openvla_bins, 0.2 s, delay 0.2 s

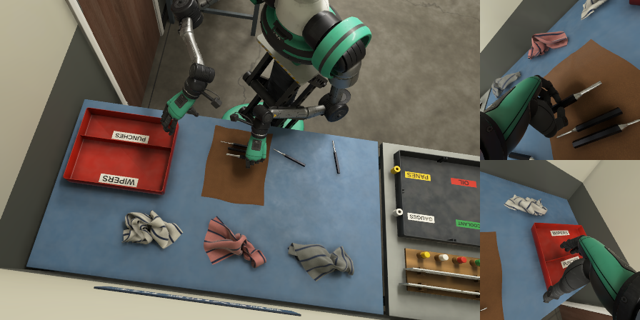R -204 -134 1166, -7 36 93, -78 56 -27, 96, tips 15 -12 123, 21 106 124, 4 106 125, -13 107 122, -28 104 102. L 38 -2 1311, -7 36 93, 15 -92 37, 3, tips 18 -33 107, 18 -58 108, 6 -44 64, -10 -42 57, -22 -41 52. Base. Camera 2083, 7 -36 -93

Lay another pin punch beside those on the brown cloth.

128 128 128 128 128 128 255 128 128 128 128 128 128 128 128 128 128 128 128 128 128 128 122 116 139 128 128 129 1 128 128 128 128 128 128 128 128 128 128 128 128 128 128 128 128 128 128
